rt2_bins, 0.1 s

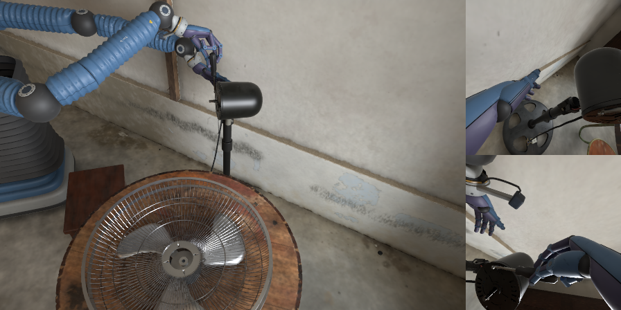R 1031 -421 964, 33 -52 -79, 92 37 14, 16, tips 15 27 144, 23 56 142, 5 61 143, -9 36 58. L 1046 -358 764, -11 -87 -49, -88 -15 45, 5, tips 62 -120 84, 26 -137 132, -5 -143 138, -21 -132 135. Camera 765 -1476 1616, 23 65 -73, 96 -29 5

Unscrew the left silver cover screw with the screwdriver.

0 128 128 128 128 128 128 251 127 128 129 128 128 128 128 128 128 128 128 128 128 128 128 128 128 128 244 128 128 128 128 128 128 128 128 128 128 128 128
